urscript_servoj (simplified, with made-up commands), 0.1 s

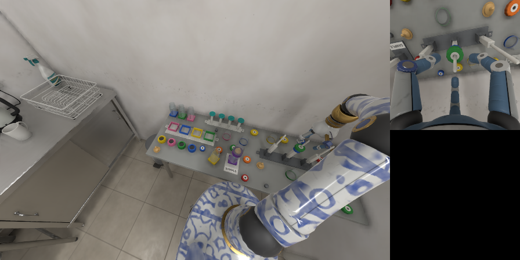R joints 36 35 10 82 -6 63 -76, 519 -262 1024, 0 0 -100, 64 77 0, 62, tips 0 -39 147, 34 20 147, -34 20 147. Torso joints 576. Base. Camera 10 174 1592, 56 19 -80, 32 -95 0
servoj([0.6278, 0.6185, 0.1661, 1.4314, -0.1098, 1.1002, -1.3236])
rq_move(143)
set_thumb([0.000, -0.039, 0.147])
set_index([0.034, 0.020, 0.147])
set_middle([-0.034, 0.020, 0.147])
set_torso([0.576])
set_base([0.000, 0.000, 0.0000])

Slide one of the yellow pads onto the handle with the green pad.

servoj([0.6521, 0.5951, 0.1662, 1.4299, -0.1048, 1.1275, -1.3504])
rq_move(138)
set_thumb([0.000, -0.040, 0.146])
set_index([0.035, 0.021, 0.147])
set_middle([-0.035, 0.021, 0.147])
set_base([0.000, 0.000, -0.0001])
